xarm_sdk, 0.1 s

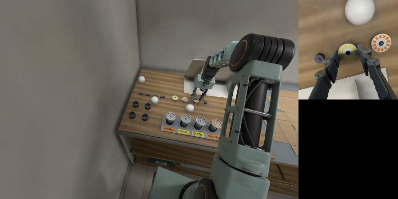R 621 34 52, 0 1 -100, -15 99 1, 41. Base. Camera -7 161 693, 61 22 -77, 34 -94 0
arm.set_servo_cartesian([620.8, 34.3, 52.4, 179.7, 0.2, -171.6])
arm.set_gripper_position(252)
base.move(0.0, 0.0, 0.0)

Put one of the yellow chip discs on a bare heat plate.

arm.set_servo_cartesian([603.4, 32.4, 76.4, 179.6, 0.2, -171.6])
arm.set_gripper_position(222)
base.move(-0.1, -0.2, 0.0)
